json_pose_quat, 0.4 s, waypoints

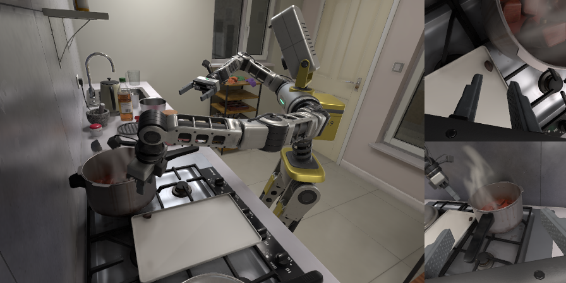R 501 77 331, 53 80 -27, 84 -55 1, 110. L 559 502 187, 24 -23 -94, -23 -96 18, 32. Base. Camera 354 988 582, 5 -89 -45, -99 -8 6
{"right": {"position": [0.501, 0.077, 0.331], "rotation": [0.285, -0.701, -0.381, -0.531], "gripper": 0.110}, "left": {"position": [0.559, 0.502, 0.187], "rotation": [0.104, 0.980, -0.103, 0.134], "gripper": 0.032}, "base": [0.000, 0.000, 0.000]}

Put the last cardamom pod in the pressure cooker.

{"left": {"position": [0.565, 0.491, 0.125], "rotation": [0.107, 0.983, -0.081, 0.122]}}
